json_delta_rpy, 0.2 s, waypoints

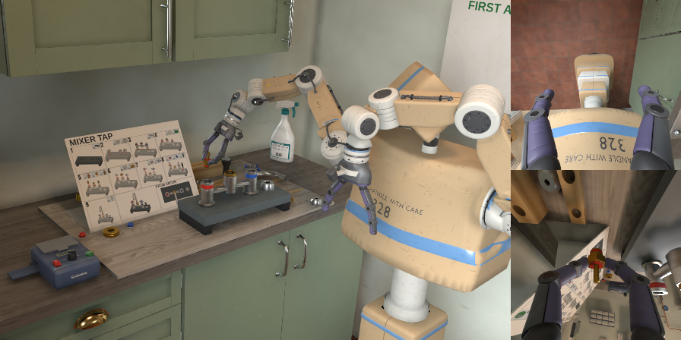R 129 -781 163, 52 -14 -85, 5 99 -13, 19, tips 0 -17 145, 0 18 146. L 280 -32 275, 0 0 -100, 0 -100 0, 126, tips 0 75 146, 0 -74 147. Base. Camera 1309 751 864, -63 -69 -35, -75 66 6

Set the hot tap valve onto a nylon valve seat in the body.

{"right": {"position": {"x": 2.3, "y": 1.8, "z": 0.8}, "rotation": {"roll": 0.0, "pitch": 0.3, "yaw": -0.3}, "grip": 0.03, "thumb": {"thumb_x": 0.0, "thumb_y": 31.5, "thumb_z": -18.1}, "index": {"index_x": 0.0, "index_y": -46.1, "index_z": -31.9}}, "left": {"position": {"x": 2.1, "y": 1.8, "z": -0.9}, "rotation": {"roll": 0.0, "pitch": 0.2, "yaw": -0.1}}, "base": {"forward": 37.3, "left": 14.0, "turn_left": -0.1}}
